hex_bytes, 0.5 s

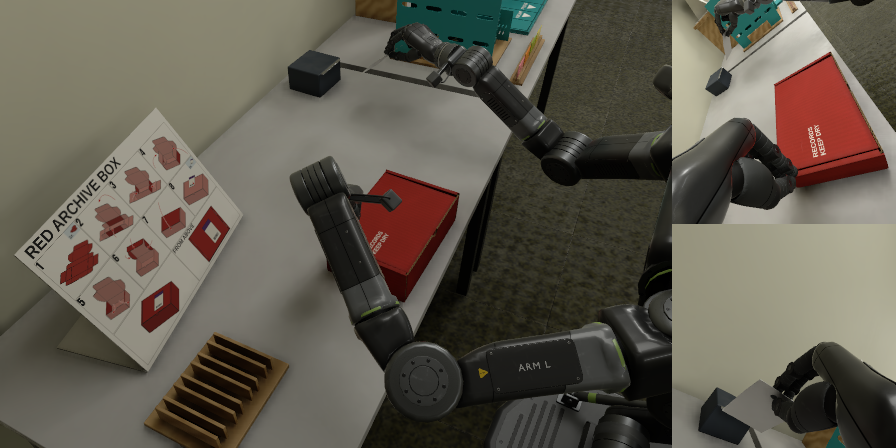R 116 660 1300, -60 58 55, -43 -81 39, 0, tips 15 41 123, 24 52 125, 6 52 125, -10 43 56, -22 41 51. L 0 715 718, 0 100 0, -24 0 -97, 0, tips 14 -40 124, 21 -49 125, 4 -50 125, -13 -51 122, -27 -53 109. Base. Camera 1647, -2 69 72, 100 3 0

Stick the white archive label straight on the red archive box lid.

C4E57C51E7B18A4798FFF7F28027F67FA7EF7F88008008008008008008008008007FC75D83880080986BFEB800800800800800800800800800800800800800800800800800800
